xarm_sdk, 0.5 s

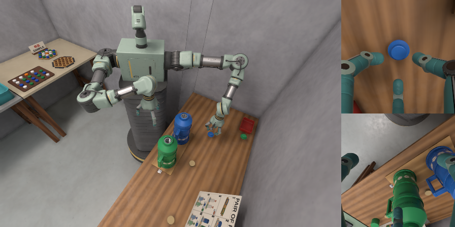R 347 63 296, 0 0 -100, 11 99 0, 127, tips 0 -72 147, 62 35 147, -62 36 147. L 306 504 87, 0 0 -100, -14 -99 0, 50, tips 0 33 147, 28 -17 146, -29 -17 146. Base. Camera 923 148 1025, -63 4 -78, 1 100 4
right.set_servo_cartesian([347.3, 63.1, 295.6, -179.7, 0.0, 173.6])
right.set_gripper_position(757)
right.move_thumb(0.0, -71.6, 146.8)
right.move_index(61.5, 35.4, 146.7)
right.move_middle(-61.7, 35.5, 146.6)
left.set_servo_cartesian([306.3, 504.2, 86.8, -179.9, 0.1, -8.3])
left.set_gripper_position(299)
left.move_thumb(0.0, 32.9, 146.7)
left.move_index(28.4, -16.5, 146.4)
left.move_middle(-28.7, -16.5, 146.3)
base.move(0.0, 0.0, 0.0)

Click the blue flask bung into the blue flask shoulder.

right.set_servo_cartesian([347.5, 63.2, 295.5, -179.8, -0.1, 173.6])
right.set_gripper_position(760)
right.move_thumb(0.0, -71.0, 146.8)
right.move_index(61.4, 35.4, 146.8)
right.move_middle(-62.0, 35.6, 146.5)
left.set_servo_cartesian([308.5, 501.8, 39.6, -179.9, 0.1, -8.2])
left.set_gripper_position(300)
left.move_thumb(0.0, 33.2, 146.8)
left.move_index(28.7, -16.6, 146.4)
left.move_middle(-29.0, -16.8, 146.3)
base.move(0.1, -0.1, 0.0)
